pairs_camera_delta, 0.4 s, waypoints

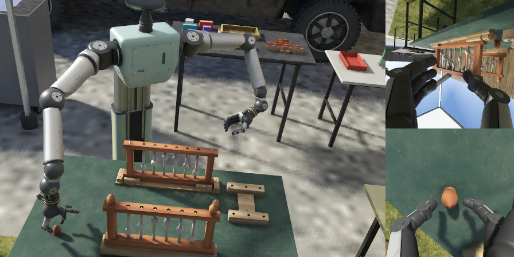R -577 410 1716, -9 81 58, 52 -46 72, 43, tips 0 -31 145, 23 103 129, 0 29 147, -23 102 130. L 205 6 2214, -76 58 -28, 61 50 -62, 44, tips 0 32 145, 23 -30 147, 0 -30 146, -23 -30 147. Base. Camera 2199, 9 -81 -57

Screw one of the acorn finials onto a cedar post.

R: position x=-2 y=+14 z=+10 rotation rx=-0.7 ry=+0.1 rz=-0.2 grip=+1 thumb thumb_x=+0 thumb_y=+0 thumb_z=-1 index index_x=+0 index_y=+1 index_z=-1 middle middle_x=+0 middle_y=+0 middle_z=+0 ring ring_x=+0 ring_y=+0 ring_z=+0 | L: position x=+0 y=+0 z=+0 grip=+1 thumb thumb_x=+0 thumb_y=+0 thumb_z=+0 index index_x=+0 index_y=-1 index_z=+0 middle middle_x=+0 middle_y=+0 middle_z=+0 ring ring_x=+0 ring_y=-1 ring_z=+0 | base forward=+0 left=+0 turn_left=+0.0
